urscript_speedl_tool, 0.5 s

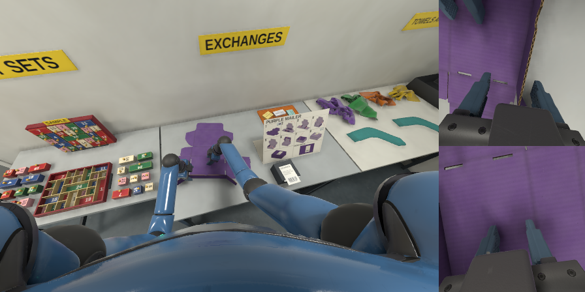R -68 853 451, -43 91 0, -1 0 100, 44. L -173 805 339, 20 97 16, 0 16 -99, 66. Base. Camera 873, 0 84 55, 100 0 0

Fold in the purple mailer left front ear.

speedl(in_tool([0.000, 0.000, 0.000, 0.00, 0.00, 0.00]), a=5) # right
rq_move(133) # right
speedl(in_tool([-0.141, 0.012, 0.007, -0.09, -0.22, -0.03]), a=5) # left
rq_move(131) # left
set_base([0.000, 0.000, 0.000])
